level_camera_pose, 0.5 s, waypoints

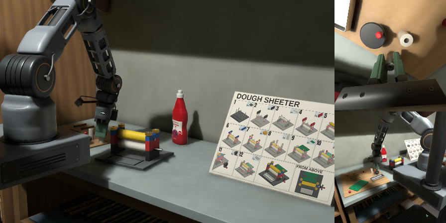R -239 440 1614, -18 98 0, 1 0 100, 17. Base. Camera 483, 0 22 98, 100 0 0
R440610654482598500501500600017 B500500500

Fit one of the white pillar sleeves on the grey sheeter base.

R453595646483598498491500600008
